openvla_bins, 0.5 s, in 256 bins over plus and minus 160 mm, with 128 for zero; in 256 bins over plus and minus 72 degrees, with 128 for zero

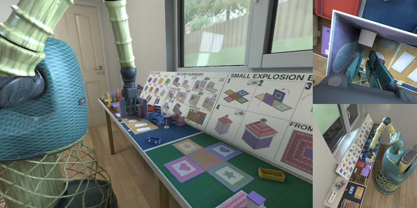R -151 34 883, -1 91 41, 48 36 -80, 16. Camera 304, -5 -97 -24

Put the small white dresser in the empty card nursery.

126 123 115 128 128 128 37
